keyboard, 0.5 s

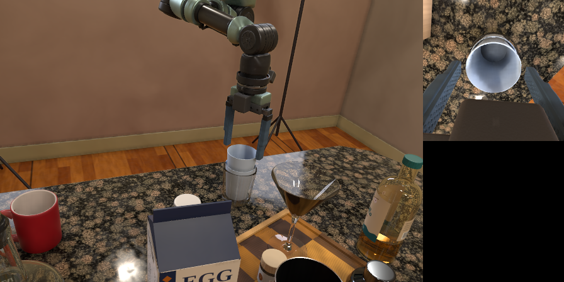R 106 378 698, 0 100 -1, -76 1 65, 80. Camera 1441, 4 47 88, 100 -9 0

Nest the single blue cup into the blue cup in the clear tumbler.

> r73
